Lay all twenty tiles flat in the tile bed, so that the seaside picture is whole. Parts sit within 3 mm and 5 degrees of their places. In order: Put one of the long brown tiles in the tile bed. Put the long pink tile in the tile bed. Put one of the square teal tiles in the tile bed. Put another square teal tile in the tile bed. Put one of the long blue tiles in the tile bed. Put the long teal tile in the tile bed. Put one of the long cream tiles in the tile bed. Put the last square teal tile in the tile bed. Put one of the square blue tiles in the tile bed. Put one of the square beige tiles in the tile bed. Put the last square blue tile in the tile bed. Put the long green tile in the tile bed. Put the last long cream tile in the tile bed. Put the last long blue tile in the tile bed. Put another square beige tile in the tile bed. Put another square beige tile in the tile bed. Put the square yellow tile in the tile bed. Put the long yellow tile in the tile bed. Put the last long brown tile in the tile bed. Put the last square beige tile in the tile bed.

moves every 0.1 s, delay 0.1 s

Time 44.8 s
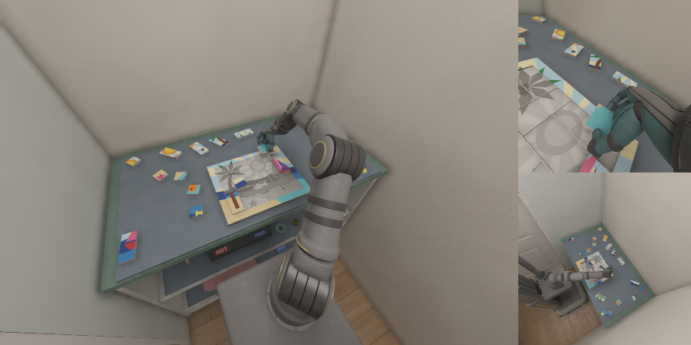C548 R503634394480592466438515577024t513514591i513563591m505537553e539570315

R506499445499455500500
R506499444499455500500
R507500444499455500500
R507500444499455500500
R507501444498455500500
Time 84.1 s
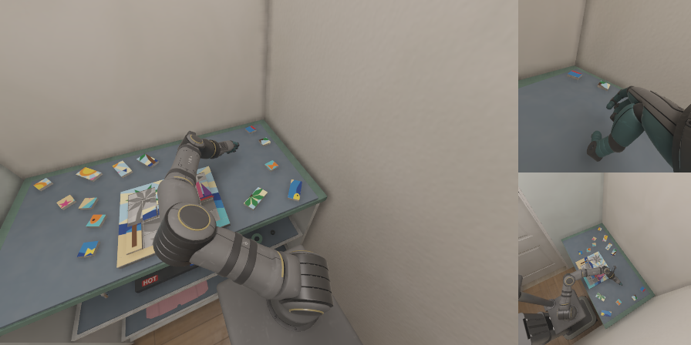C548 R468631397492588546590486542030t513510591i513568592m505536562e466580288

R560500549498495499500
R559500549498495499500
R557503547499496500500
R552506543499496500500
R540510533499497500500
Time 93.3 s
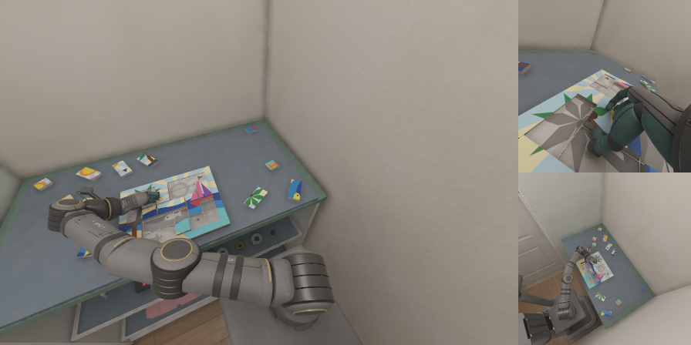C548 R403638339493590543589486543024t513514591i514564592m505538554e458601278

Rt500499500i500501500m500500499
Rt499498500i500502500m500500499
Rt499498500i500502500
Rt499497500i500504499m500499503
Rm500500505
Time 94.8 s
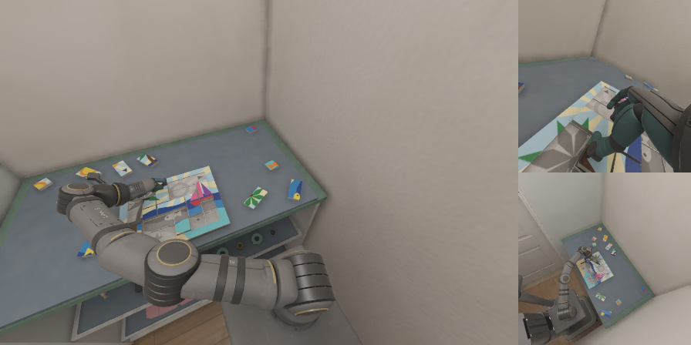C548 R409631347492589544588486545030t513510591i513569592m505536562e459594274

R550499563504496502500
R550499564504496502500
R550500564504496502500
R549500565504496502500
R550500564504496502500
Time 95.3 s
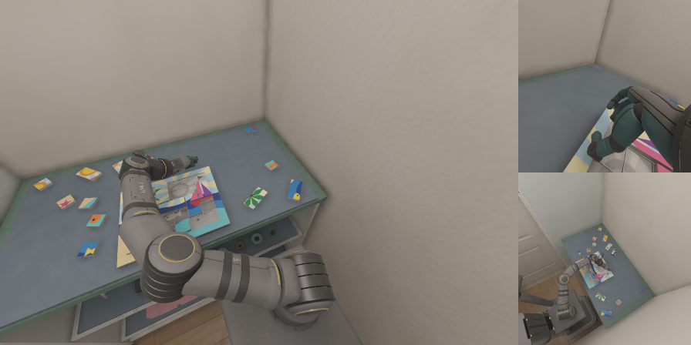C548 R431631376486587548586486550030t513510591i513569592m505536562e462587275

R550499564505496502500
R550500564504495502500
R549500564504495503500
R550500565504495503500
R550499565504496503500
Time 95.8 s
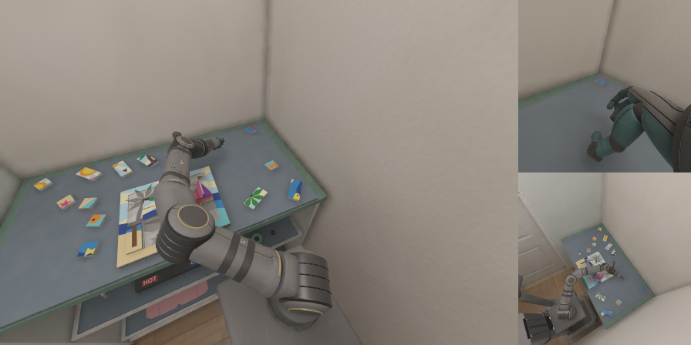C548 R451631404480584551583486555030t513510591i513569592m505536562e465584288

R550499565504496502500
R549499564504496503500
R549500564504495503500
R550501564504496503500
R548504562504496503500
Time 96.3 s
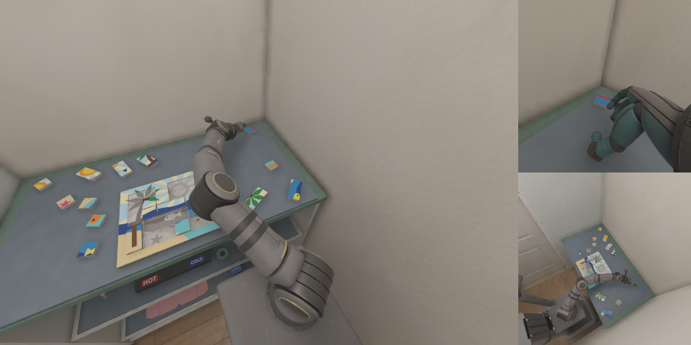C548 R472631431474580554580486559030t513510591i513569592m505536562e474585310

R545507557504496503500
R534510543
R523511528502498502500
R511511514
R505509506
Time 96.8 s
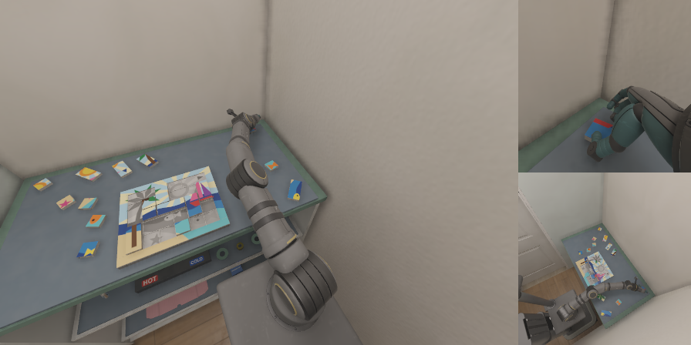C548 R486634450470577556578486562030t513510591i513569592m505536562e490595328

R501506502
hold
R500501500
hold
hold
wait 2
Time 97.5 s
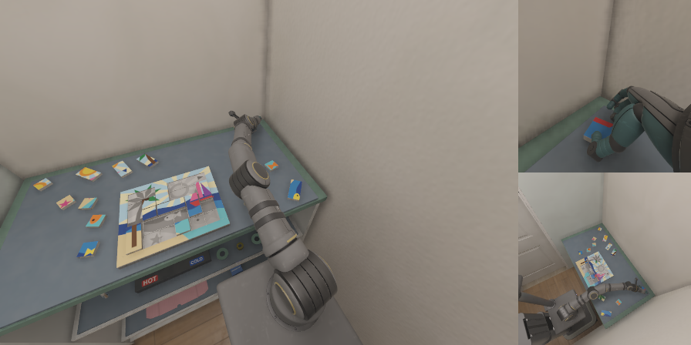C548 R487636451469577556577486562030t513510591i513569592m505536562e492597330

hold
hold
R500499499
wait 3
R500502500
R500506499500499500500
R499511499
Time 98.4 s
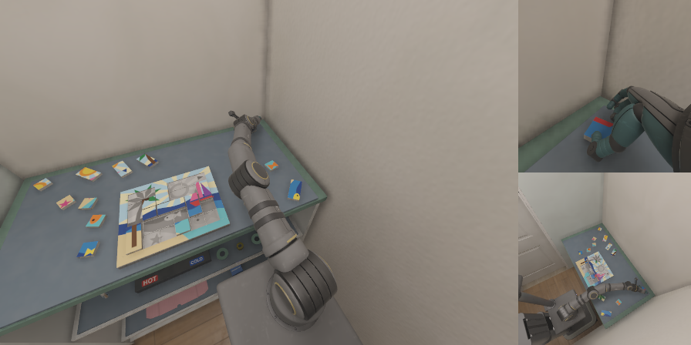C548 R487636451469577556577486562030t513510591i513569592m505536562e492597330

R500515499
R500513499
R500509499
R500504500
R500502500500500499500
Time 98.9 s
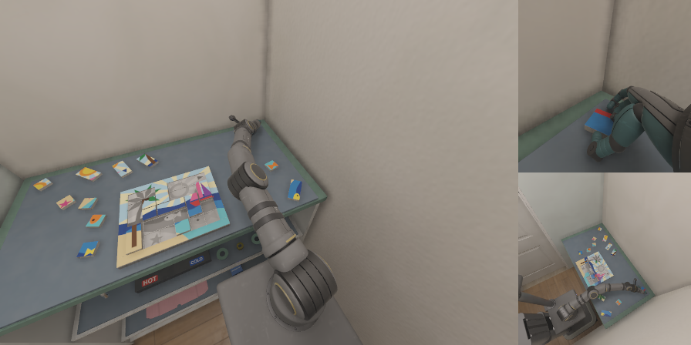C548 R486641451468577556577486563030t513510591i513569592m505536562e491598330

hold
hold
hold
Rt500502500i500498500
Rt501505500i501493500
Ri501495500
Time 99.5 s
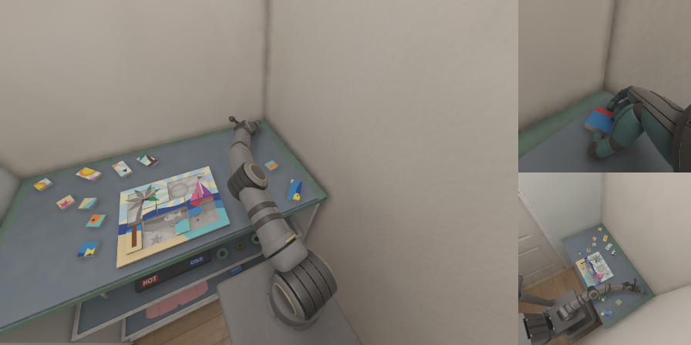C548 R486642451469577556577486563030t512510591i513568592m505536562e491599330

Rt501505500i501495500
Rt500501500i500499500
Rt500502499i500496498m500500499
Rt500505498i501493497m500500497
Rt500507498i501491497
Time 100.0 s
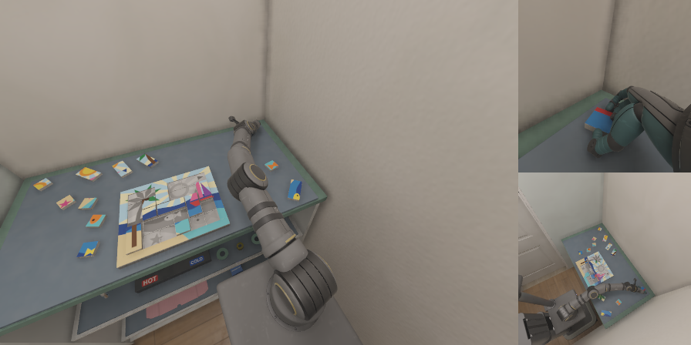C548 R486642451469577556577486563024t513513591i513564592m505536562e491599330

R501496500m500500497
R501480500t500508498m500500497
R501463500
R500461499m500500497
R500471499
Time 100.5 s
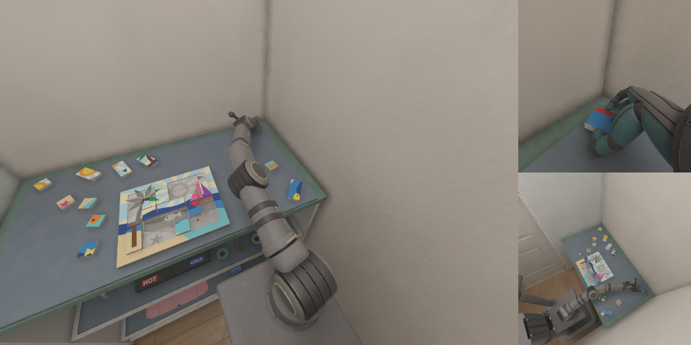C548 R486635451469577556577486563023t513514591i513564592m505537557e491597329

R501486500
Rm500500498
hold
hold
Rm500501498
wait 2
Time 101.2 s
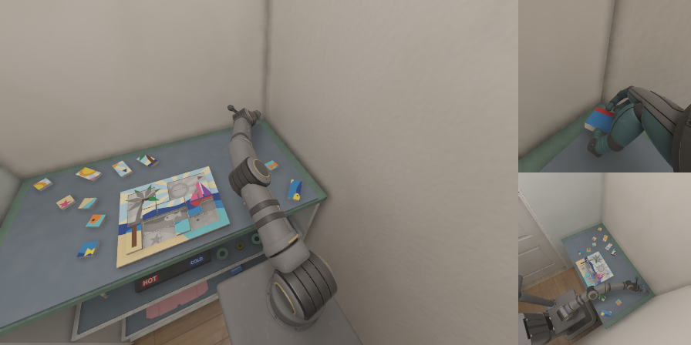C548 R486629451469577556577486563024t513514591i513564592m505537554e492594329

B500503500
B500511500
B500522500
B500534500
B501545500
B501555500
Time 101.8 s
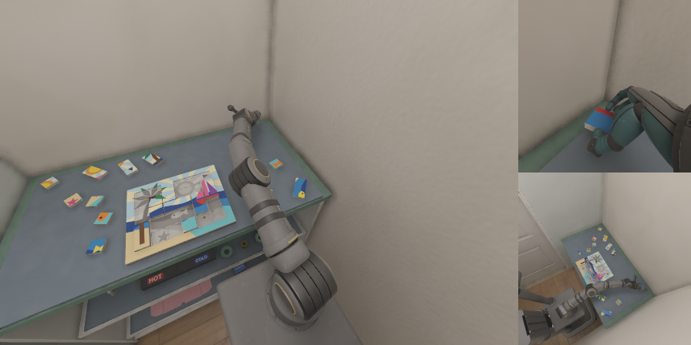C548 R488628449469577556577486562024t513514591i513564592m505538552e491592326

B501562499
R499499499 B501567499
B501570500
B500571500
B500570500
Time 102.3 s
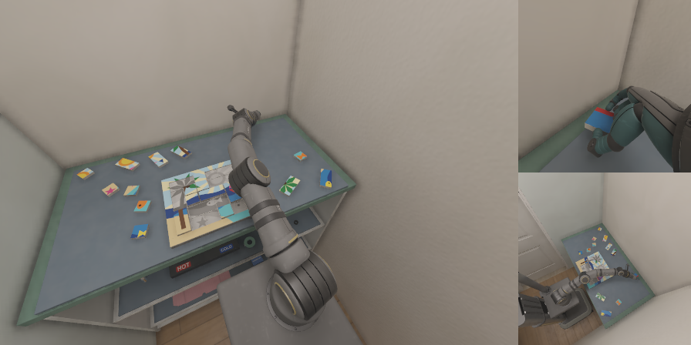C549 R489628449470577556578486561024t513514591i513564592m505538552e490592326

B501566499
B501560500
B500552500
B500542500
B500531500
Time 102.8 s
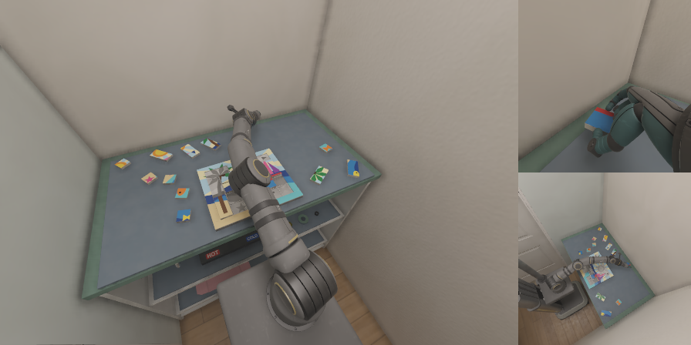C548 R486628453469577556577485562024t513514591i513564592m505538552e490592330

B501519500
hold
hold
hold
hold
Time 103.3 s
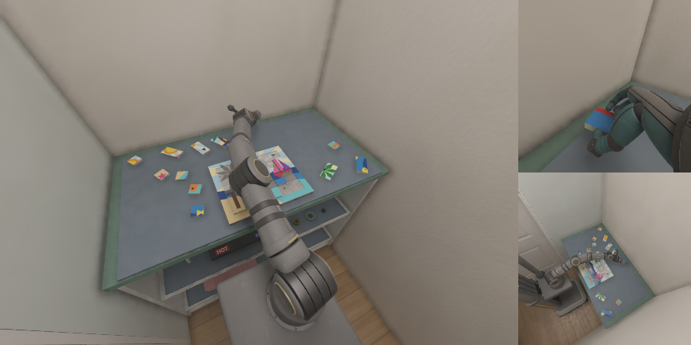C548 R488633448469577556577486562024t513514591i513564592m505538552e494597326

hold
hold
R502499500500497500500
R505499499500492500500
R512500495500482501500
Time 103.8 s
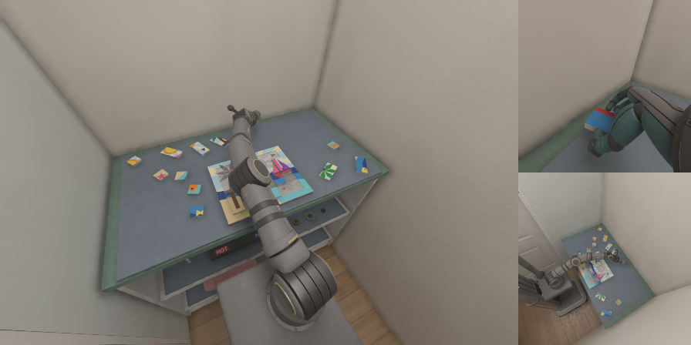C548 R487633447469577555576486563024t513514591i513564592m505538552e493596326

R516502490499474501500
R518501482500469501500
R517499477500469500500e577460496
R517496470501469500500e585470492
R519495463501469500500e588481487
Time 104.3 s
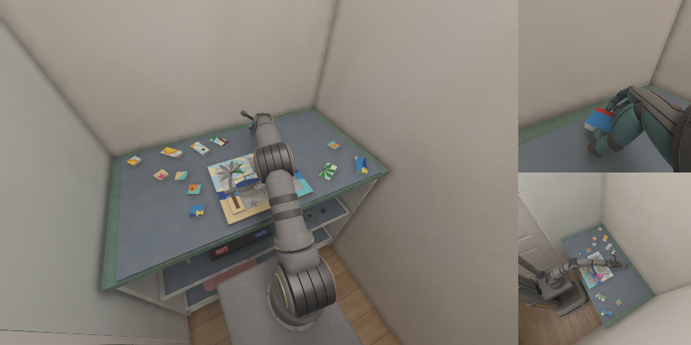C548 R493634442451577541551487585024t513514591i513564592m505538552e511581325

R523494455501469501500e588489481
R527494448501469501500
R530495441500469501500
R532496435500470501500
R533497431500472501500
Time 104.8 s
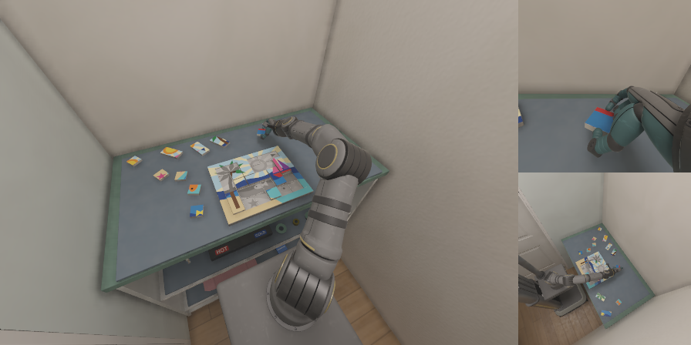C548 R502633422439577517509486599024t513514591i513564592m505538552e546575316

R534498428500475501500
R534500427499477501500
R534500426499479501500
R533502427499480501500
R530504430499483501500
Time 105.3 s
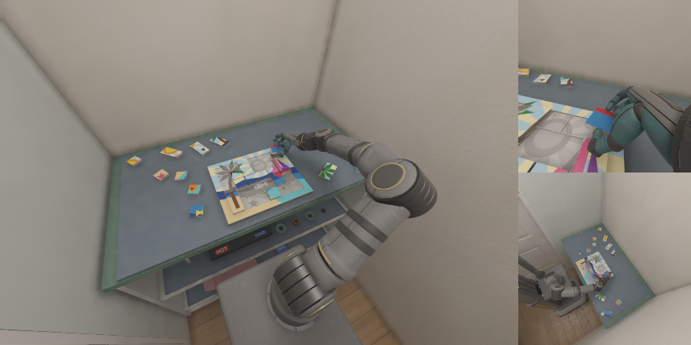C549 R515633392437577495474485595024t513514591i513564592m505538552e562573299

R526508438498486501500
R518511454498491501500
R511513472498494501500
R505512487
R502509496
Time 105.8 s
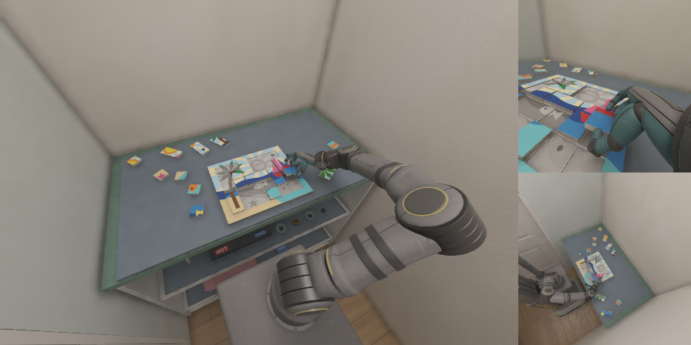C549 R524636368438577483457486589024t513514591i513564592m505538552e567571284

hold
R500502500
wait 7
R499500501
hold
hold
R500500501
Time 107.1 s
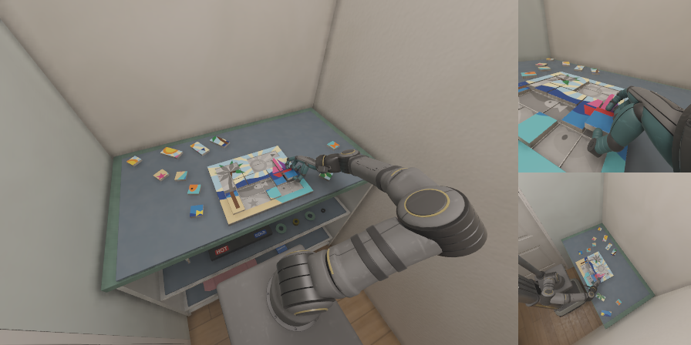C549 R525639367438576481456486589024t513514591i513564592m505538552e568572284

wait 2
R500502501
R500503500
R500506500
R499507500
R499507500
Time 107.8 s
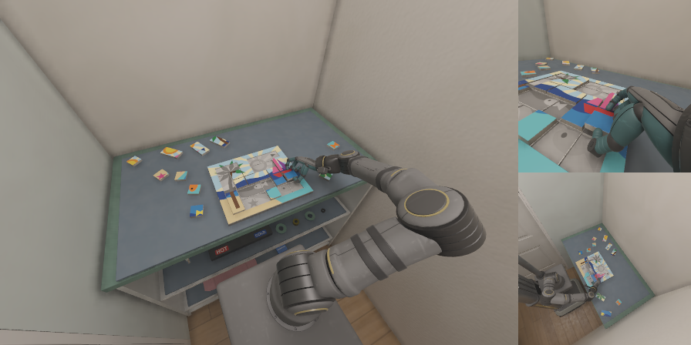C549 R525640367438576481456486589024t513514591i513564592m505538552e568573285

R499505501
hold
hold
hold
R500500500t499505499i501492498
Rt500502500i501497500
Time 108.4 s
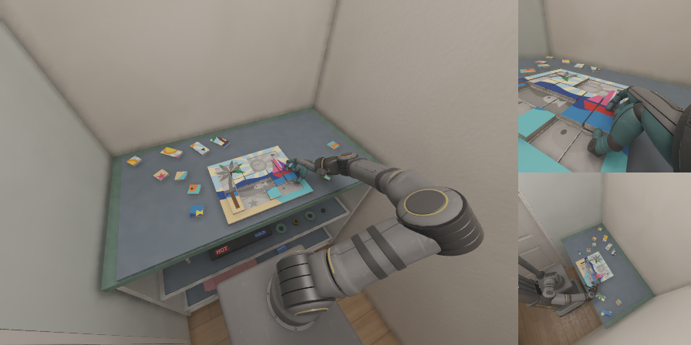C549 R525642367438576481456486589024t513514591i513564592m505538552e569574285

Rt500499500i500501500
Rt499498500i500502500
Rt499498500i500503500
Rt500497500i499504499m500500501
Rt499498500m500499505
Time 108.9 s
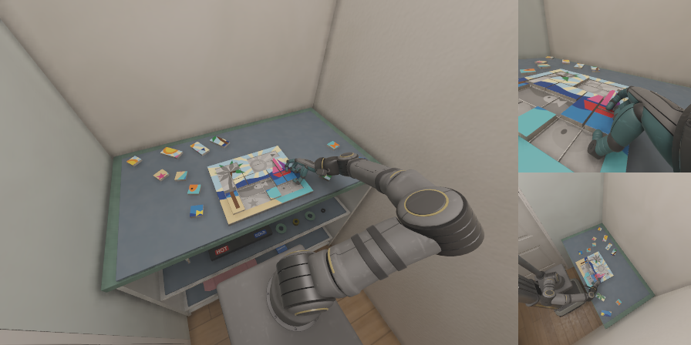C549 R525642367438576481456486589027t512512591i513566592m505538552e569574285

Rt500498500
R500499501m500500505
R500495501t501500500m500500505
R500490501m500500505
R504483504500503499500
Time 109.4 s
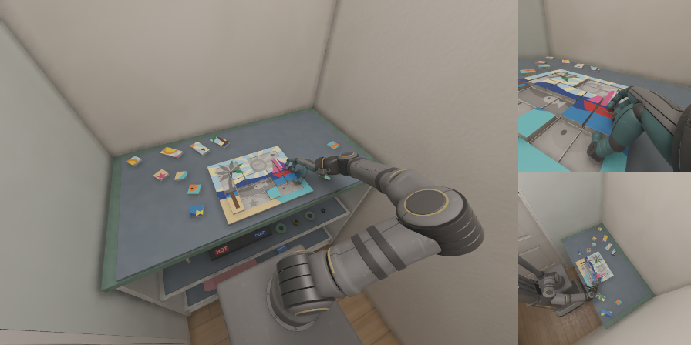C549 R525641367438576481456486589030t513510591i513569591m505537560e569574285

R510479510500508497500
R526482523498519495500
R541489536496529492500
R553496547494538491500
R558498552492542490500
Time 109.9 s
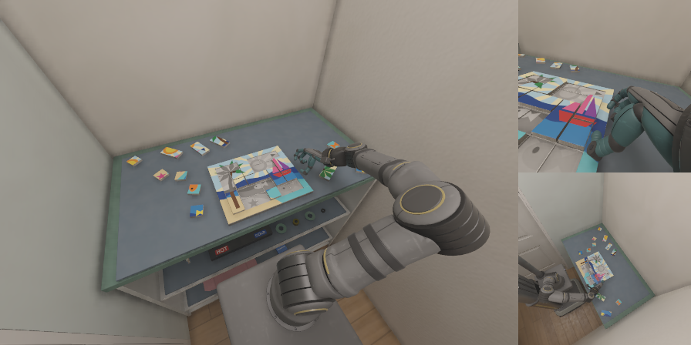C549 R535634376440580493478491597030t513510591i513569591m505537562e564568284

R561499555491544490500
R562499556490544491500
R562499557489544492500
R561499557488544494500
R559501556488542495500
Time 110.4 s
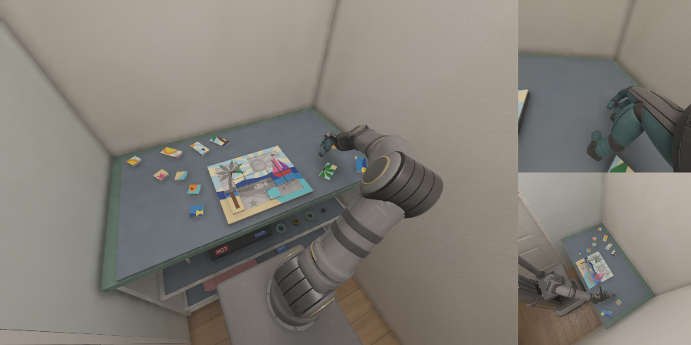C549 R562635400454587515540506592030t513510591i513569591m505537562e553565296

R554505552489539496500
R540510539491530497500
R525513525494520498500
R512513512497510498500
R505511505
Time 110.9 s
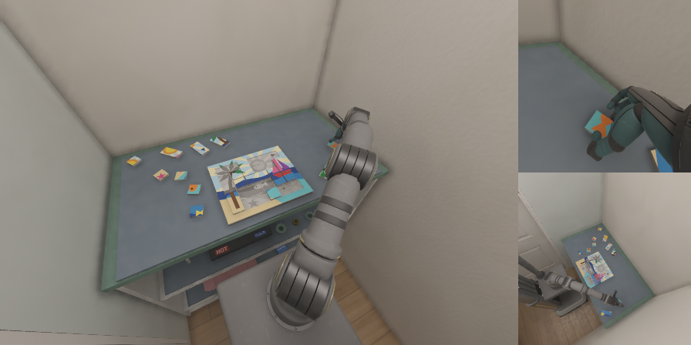C548 R583637416465591521576515563030t513510591i513569591m505537562e548577317

R501508502
hold
R500502500
hold
hold
hold
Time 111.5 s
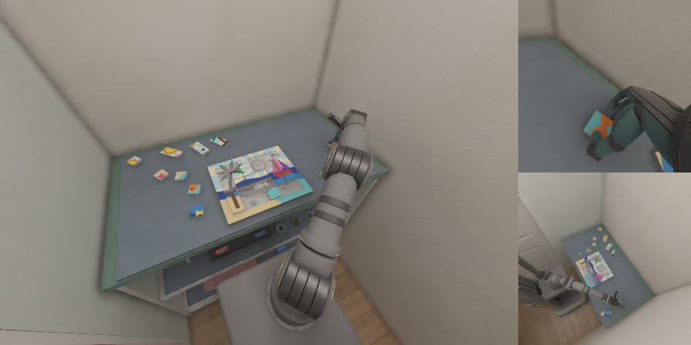C549 R582640418466592521578514561030t513510591i513569591m505537562e545580321

hold
R499502500
R499505499
R499511499
R500515499500501501500
R500514499
R500509500
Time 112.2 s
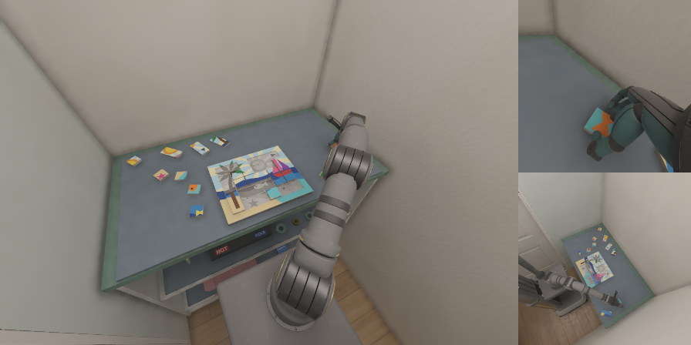C549 R581643418466592521578515561030t513510591i513569591m505537562e545580321

hold
hold
hold
Rt500503500i500497500
Rt501506499i501495500
hold
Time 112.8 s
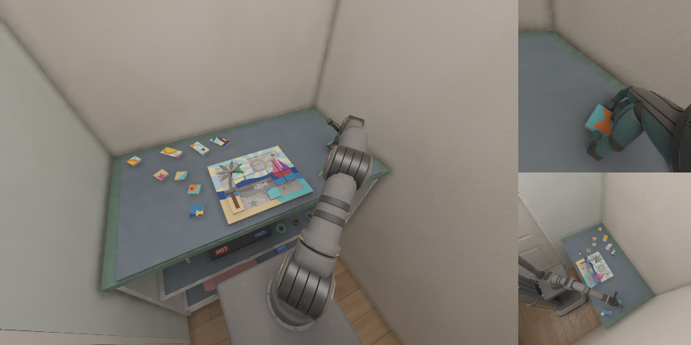C549 R581646418466592521578515561028t513512591i513567591m505537562e546581321

Rt501504500i501495500
R500500500t500499500i500499500
Rt499502500i500496499m500500499
Rt500506499i501493498m500500497
Rt500507499i501493498
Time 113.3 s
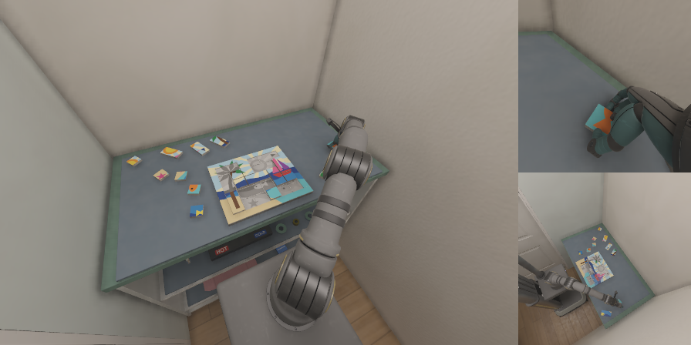C549 R582646418466592521578515561024t513514591i513564591m505537562e546581321

R499499500t500508498i501492498m500500497
R499492500t501509498m500500497
R499484500500499500500
R498472498500496500500m500500497
R496466494500492500500
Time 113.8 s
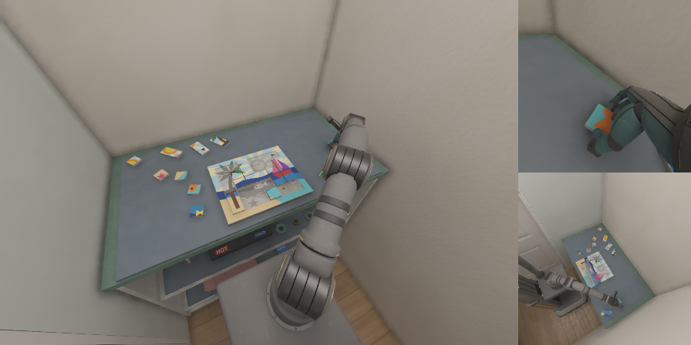C548 R583643417466592521578515561024t513514591i513564591m505537557e548580320

R489472487500482500500
R484483480500472500500m500500498
R478494474500463500500
R476498472500458500500
R474500471500456500500m500501498e523498480
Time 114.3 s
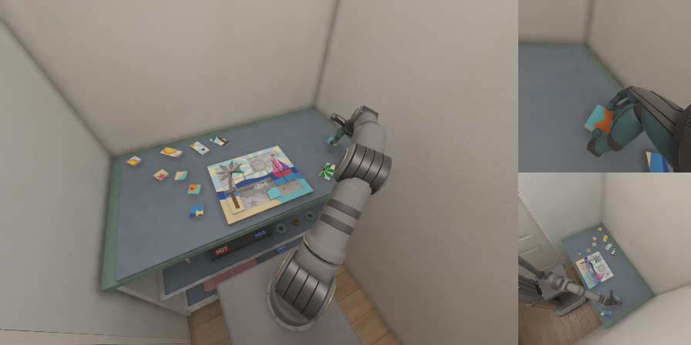C549 R576634412461592511557515581023t514514591i513564591m505537554e549575314

R474500470500455500500e521503485
R473500470500456501500e518505489
R473500470500456501500
R472500470500456501500
R472500470500455500500
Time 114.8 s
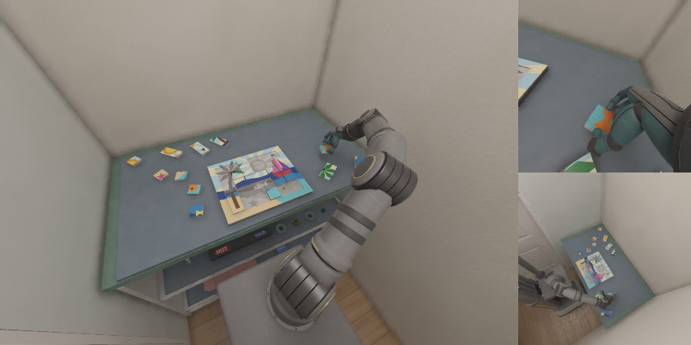C549 R564634397464592483490514598024t514514591i513564591m505538552e557575308

R472500469499455500500
R472500469499456500500
R472500469499456501500
R471501469499456500500
R471501469499456500500
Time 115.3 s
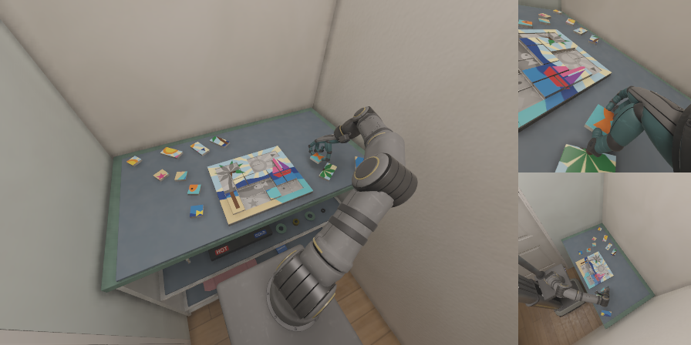C549 R553634383482592465432514572024t514514591i513564591m505538552e558577308

R471500468499456500500
R471500467499456500500
R471500467499456500500
R471500468499456500500
R471501468499456500500e490492500
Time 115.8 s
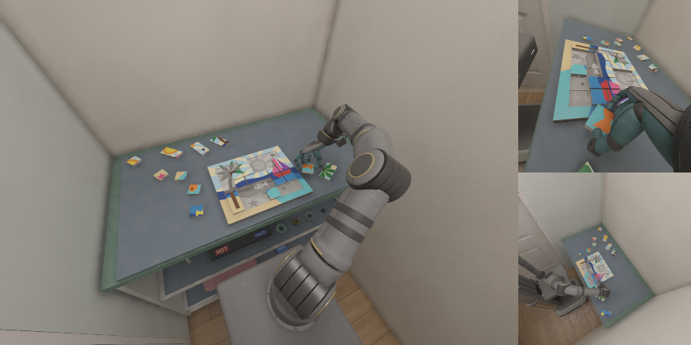C549 R541634369508592461402515515024t514514591i513564591m505538552e555575309

R473503469499458500500
R475505470499461500500
R481508478499471500500
R487509486499481500500
R494509494500491500500
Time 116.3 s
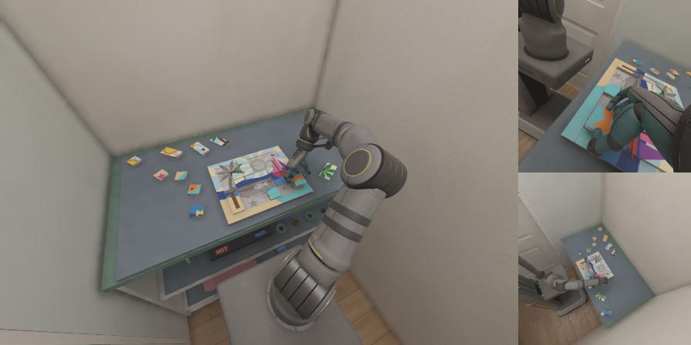C549 R532636357528592471409515461024t514514591i513564591m505538552e550571309

R498507497
R500504499
R500502500
hold
Rt499509497
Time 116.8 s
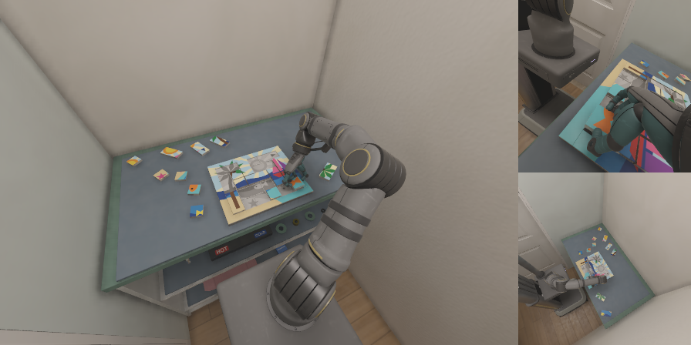C549 R531639356529592472412515456024t514514591i513564591m505538552e550571309

hold
hold
hold
R500501501
R500503501500501500500
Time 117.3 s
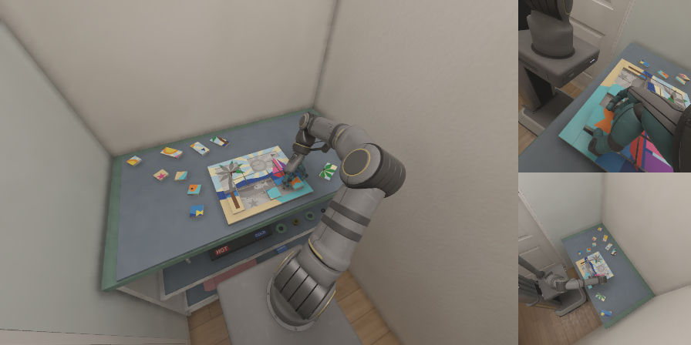C549 R531639356529592472411515456024t513515591i513564592m505538552e550571309

R500507501
R500509501
R500508500
R500506500
hold
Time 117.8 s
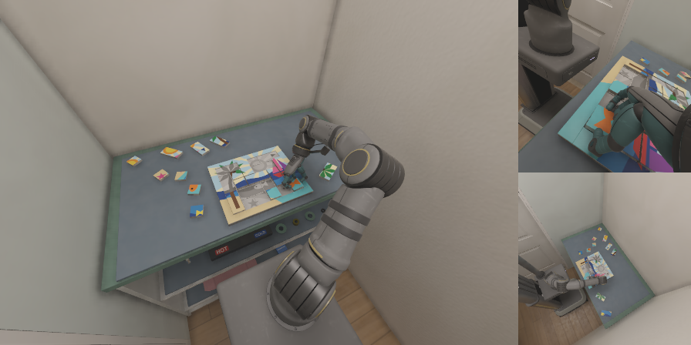C549 R531642356529592472411515457024t513515591i513564592m505538552e551572310

hold
hold
Rt501504499i501496499
Rt500500499i500499500
Rt500499500i500501500
Rt499498500i499502500
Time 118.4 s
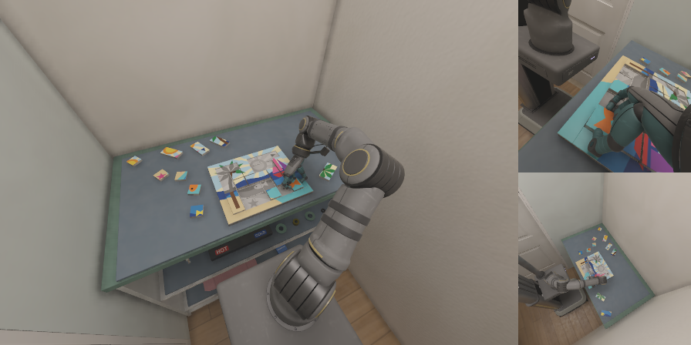C549 R531643356529592472411515457024t513514591i514564591m505538552e551572310

Rt499497500i499503500
Rt499497500i500503500
Rt500498500m500499503
Rt501499500m500500505
R500496501i500501500m500500505
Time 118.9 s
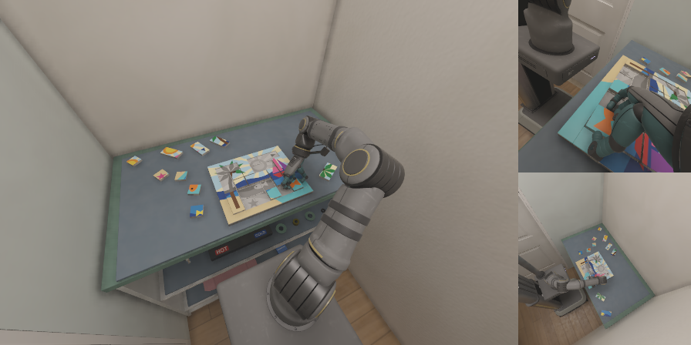C549 R531643356529592472411515457029t512511591i513568591m505537554e551572310

R500491501m500500505
R497483500500501500500m500500504
R492476498499501501500m500499504
R479476495499503503500
R461484492499505506500
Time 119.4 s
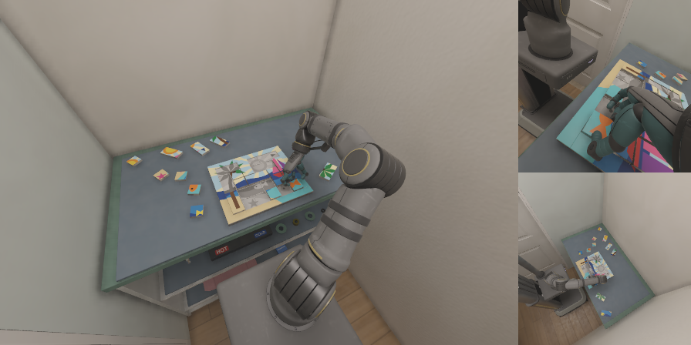C549 R530638356529592472411515457030t513510591i513569591m505537561e550570309

R445493489499507508500
R436498486499509510500
R432499485499509510500e494493495
R430500485500510511500
R430500485500510511500
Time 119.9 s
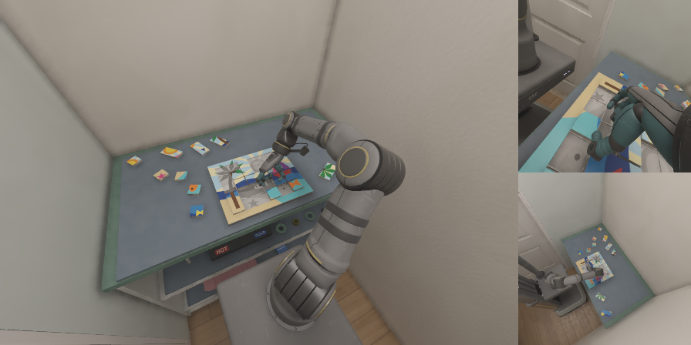C549 R505634350514594468405503468029t513510591i513569591m505536562e546566306

R430500485500510512500
R435500485500509511500
R444500488501508509500
R460500491501506506500
R477500495501504504500
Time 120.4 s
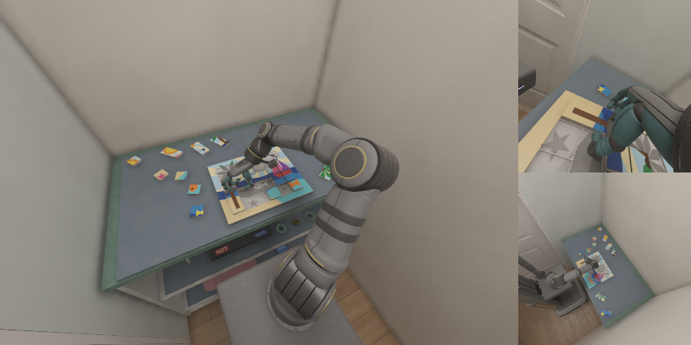C549 R477634344496595468403489480029t513510591i513569591m505536562e543564306

hold
hold
R500500501
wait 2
B500504500
B500516500
